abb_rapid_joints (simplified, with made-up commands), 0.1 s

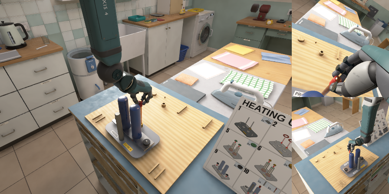R joints 2 61 118 -37 19, 546 8 175, 6 20 -98, 95 -30 0, 10, tips 15 35 125, 24 60 126, 6 60 126. Torso joints 971. Base. Camera 204 -392 592, 55 58 -60, 72 -69 -2
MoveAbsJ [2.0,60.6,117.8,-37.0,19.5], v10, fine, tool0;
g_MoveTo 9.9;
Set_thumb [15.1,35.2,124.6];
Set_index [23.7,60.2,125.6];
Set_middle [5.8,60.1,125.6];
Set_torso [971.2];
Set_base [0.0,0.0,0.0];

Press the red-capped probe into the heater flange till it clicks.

MoveAbsJ [2.0,61.2,117.5,-37.3,19.5], v30, fine, tool0;
g_MoveTo 0.0;
Set_thumb [16.1,51.2,118.6];
Set_index [21.7,50.2,121.6];
Set_middle [5.8,52.1,121.6];
